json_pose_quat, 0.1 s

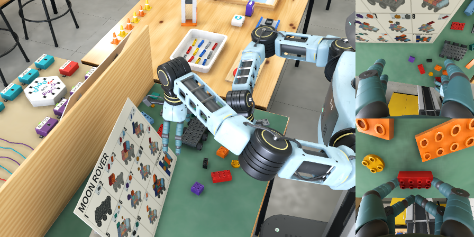R 313 -19 930, -34 5 -94, -15 -99 0, 57, tips 19 -35 131, 19 38 131, -19 6 124, -19 -6 124. L 548 155 1147, 0 0 -100, 0 -100 0, 112, tips 19 66 131, 19 -66 131, -19 -66 131, -19 66 131. Base. Camera 353 900 1973, 18 -69 -71, -97 -22 -3
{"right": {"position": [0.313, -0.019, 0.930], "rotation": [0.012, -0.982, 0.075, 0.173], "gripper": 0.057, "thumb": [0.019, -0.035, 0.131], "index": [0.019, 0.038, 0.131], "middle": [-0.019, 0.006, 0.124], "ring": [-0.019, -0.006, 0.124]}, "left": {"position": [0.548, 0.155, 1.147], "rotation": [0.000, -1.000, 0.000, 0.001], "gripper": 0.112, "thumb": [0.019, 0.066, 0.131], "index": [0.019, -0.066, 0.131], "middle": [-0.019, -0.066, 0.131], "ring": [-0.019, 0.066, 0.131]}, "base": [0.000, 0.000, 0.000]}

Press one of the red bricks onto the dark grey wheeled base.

{"right": {"gripper": 0.042, "thumb": [0.019, -0.006, 0.123], "index": [0.019, -0.005, 0.116], "middle": [-0.019, -0.008, 0.117], "ring": [-0.019, 0.008, 0.117]}, "left": {"rotation": [0.001, -1.000, 0.000, 0.001]}}
